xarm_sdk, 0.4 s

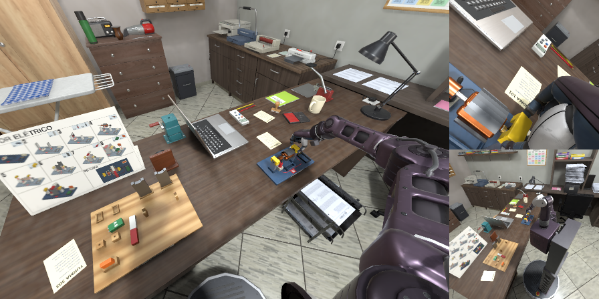R 557 -445 101, -1 0 -100, 95 31 -1, 19, tips 17 17 104, 12 60 105, 5 38 52, -8 36 47, -19 35 42. Base. Head -13 46. Camera 130 -21 614, 68 -15 -72, -22 -98 0
arm.set_servo_cartesian([557.5, -445.4, 101.1, -179.4, 0.0, 108.0])
arm.set_gripper_position(201)
arm.move_thumb(16.5, 17.1, 104.3)
arm.move_index(11.9, 59.7, 105.1)
arm.move_middle(5.4, 37.8, 52.3)
arm.move_ring(-8.3, 35.8, 47.0)
arm.move_little(-18.5, 35.2, 42.4)
base.move(0.0, 0.0, 0.0)
head.move(-12.5, 45.8)

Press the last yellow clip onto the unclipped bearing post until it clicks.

arm.set_servo_cartesian([557.4, -446.0, 91.9, -179.4, 0.0, 108.0])
arm.set_gripper_position(46)
arm.move_thumb(15.4, 35.1, 100.2)
arm.move_index(14.8, 41.4, 99.6)
arm.move_middle(5.4, 37.8, 52.2)
arm.move_ring(-8.4, 35.5, 47.3)
arm.move_little(-18.2, 35.2, 42.3)
base.move(-0.1, 0.0, 0.0)
